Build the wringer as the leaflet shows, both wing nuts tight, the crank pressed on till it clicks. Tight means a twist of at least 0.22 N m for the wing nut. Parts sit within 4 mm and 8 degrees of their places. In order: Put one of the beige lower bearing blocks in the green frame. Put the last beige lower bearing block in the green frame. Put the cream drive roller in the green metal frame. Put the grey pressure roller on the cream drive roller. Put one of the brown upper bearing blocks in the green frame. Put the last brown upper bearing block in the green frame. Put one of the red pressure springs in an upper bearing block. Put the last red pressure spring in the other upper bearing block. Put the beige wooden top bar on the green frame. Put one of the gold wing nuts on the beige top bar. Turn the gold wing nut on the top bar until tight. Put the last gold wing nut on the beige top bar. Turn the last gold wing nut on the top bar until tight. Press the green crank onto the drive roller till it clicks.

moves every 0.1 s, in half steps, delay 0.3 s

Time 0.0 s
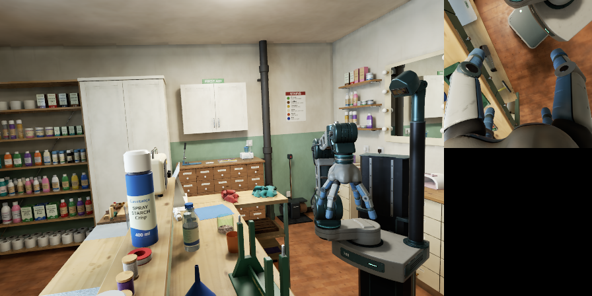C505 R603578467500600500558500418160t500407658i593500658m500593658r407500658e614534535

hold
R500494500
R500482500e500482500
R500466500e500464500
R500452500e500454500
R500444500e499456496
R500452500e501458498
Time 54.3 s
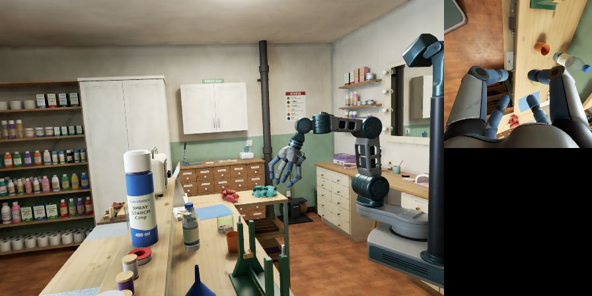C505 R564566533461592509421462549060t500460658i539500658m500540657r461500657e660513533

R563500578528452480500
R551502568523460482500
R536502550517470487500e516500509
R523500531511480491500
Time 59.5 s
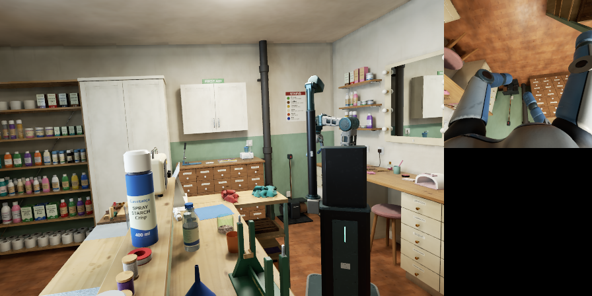C505 R685566763501593537430474567038t500471658i625500637m500529657r372500635e710513674

hold
B502499500
B505499503
R501502503 B509499507
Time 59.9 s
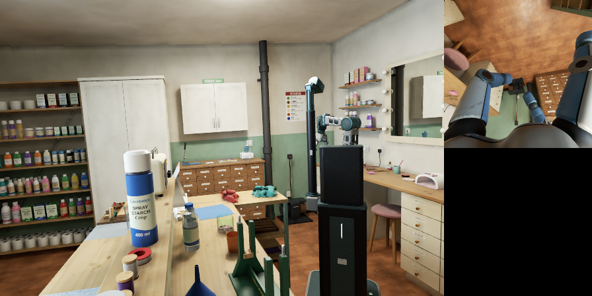C505 R695566771503593537434474570038t500471658i625500637m500528657r372500634e715513680

B513499512
B516499517
B520500522
R499500502 B524500528
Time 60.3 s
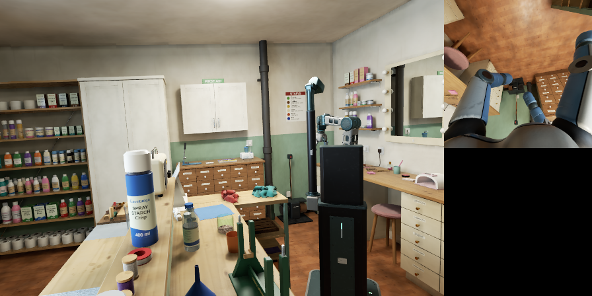C505 R695566773503593537433474570038t500471658i625500637m500528657r372500634e716513682

B528500532
B532501536
R500500500 B535501541
B539502543
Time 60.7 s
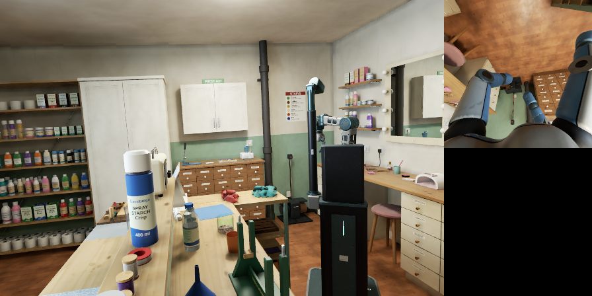C505 R692566781501593537430474567038t500471658i625500637m500528657r372500634e717513692

R498500499 B542502545
B545503547
B548503549
B551503550
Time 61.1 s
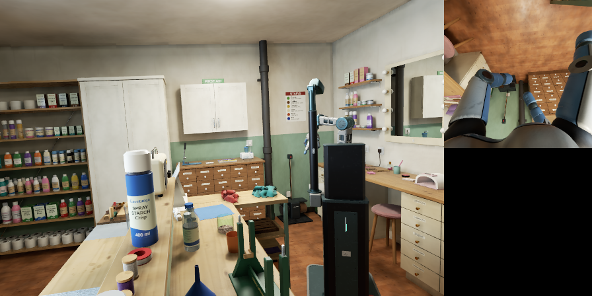C505 R685566795498593537424474560038t500471658i625500637m500528657r372500634e718513709

B554504551
B557504554
B559505554
B561505554
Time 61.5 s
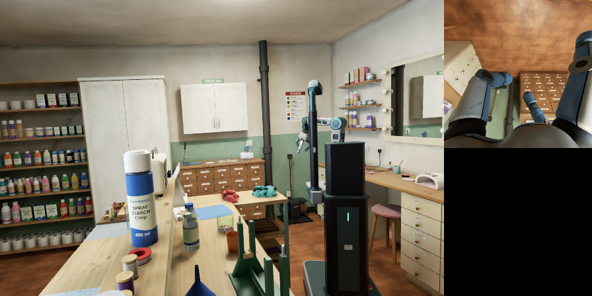C505 R672566814493593536417474550038t500471658i625500637m500528657r372500634e716513733

B564505555
B566505555
R499500502500498500500 B568505557
R498500499 B569505558
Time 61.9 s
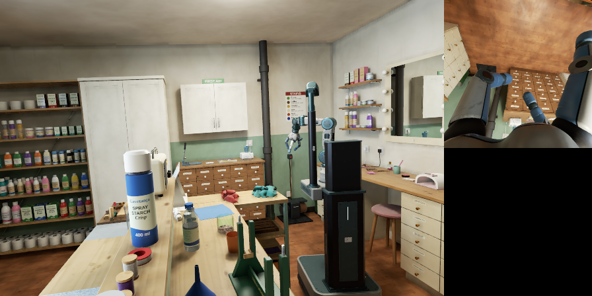C505 R652566834487593534410474535038t500471658i625500637m500528657r372500634e710513762

B570505559
B572505560
B573505561
B574505563
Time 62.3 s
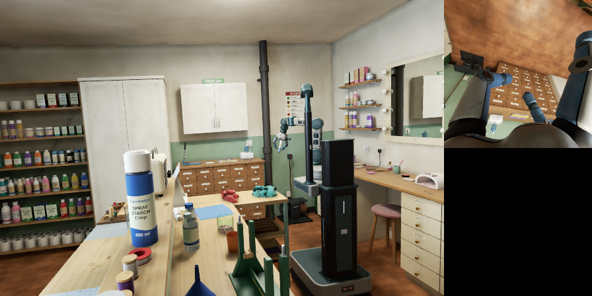C505 R627566854480593531405474517038t500471658i625500637m500528657r372500634e697513793

B574505564
B575505564
B576505564
B576505565
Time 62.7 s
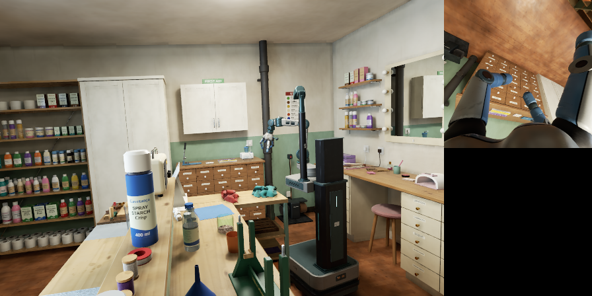C505 R597566870475593527403474499038t500471658i625500637m500528657r372500634e677513824

B575506565
B575506565
B575505562
B574505560
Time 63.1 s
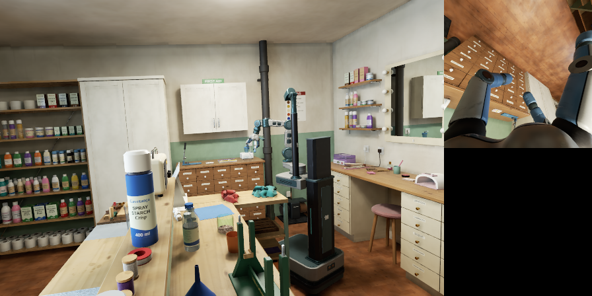C505 R562566880470593521406474479038t500471658i625500637m500528657r372500634e651513851

B573505561
B572505561
B571504558
B570504557
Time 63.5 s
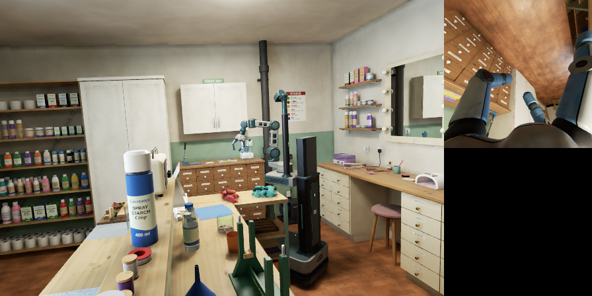C505 R527566882466593514412474460038t500471658i625500637m500528657r372500634e619513872

B569504556
B567504555
B565503552
B562503551
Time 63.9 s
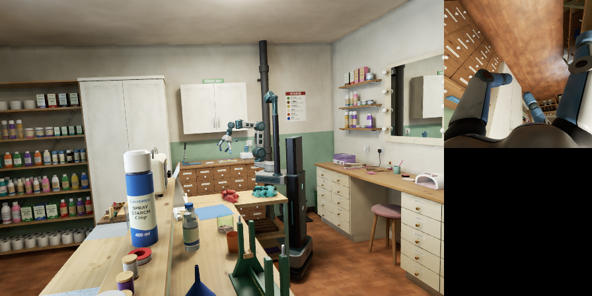C505 R493566878464593508421474444038t500471658i625500637m500528657r372500634e586513885

B560503550
B558502548
R500500500 B556502545
B553502545
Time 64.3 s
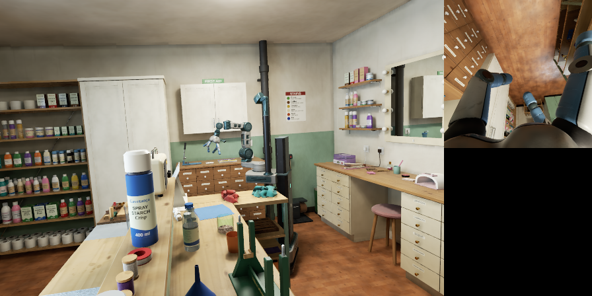C505 R464566868463593501432474431038t500471658i625500637m500528657r372500634e553513892

B550502543
B547501539
B545501536
B541501535
